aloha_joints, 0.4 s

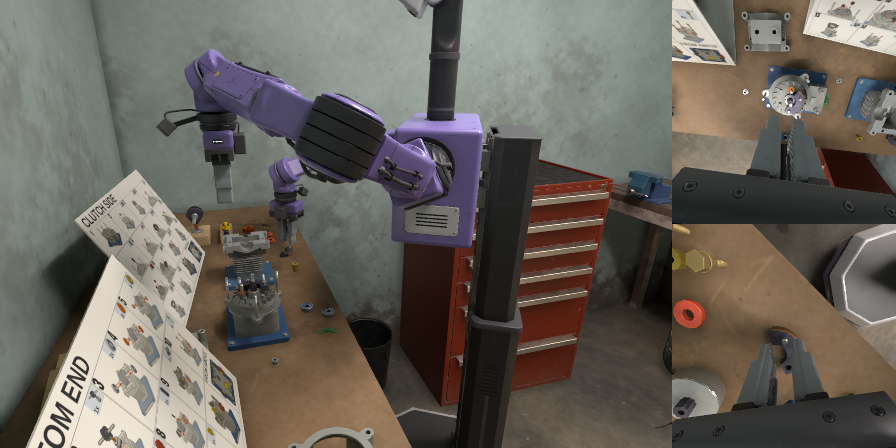R joints 80 37 87 99 -69 -99 9, 493 -116 46, 0 0 -100, -99 11 0, 20. L joints 155 68 46 112 -21 -124 -71, 420 330 317, 0 0 -100, 48 -88 0, 13. Torso joints 785. Base. Camera 1 1001 534, 27 -90 -34, -96 -28 -1
[2.705, 1.191, 0.809, 1.956, -0.372, -2.158, -1.245, 0.14, 1.396, 0.646, 1.514, 1.724, -1.207, -1.720, 0.157, 0.21, 0.785, 0.000, 0.000, 0.000]

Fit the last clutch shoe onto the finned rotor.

[2.705, 1.192, 0.809, 1.957, -0.373, -2.157, -1.245, 0.14, 1.339, 0.657, 1.585, 1.743, -1.217, -1.782, -0.528, 0.21, 0.786, 0.000, 0.000, 0.000]
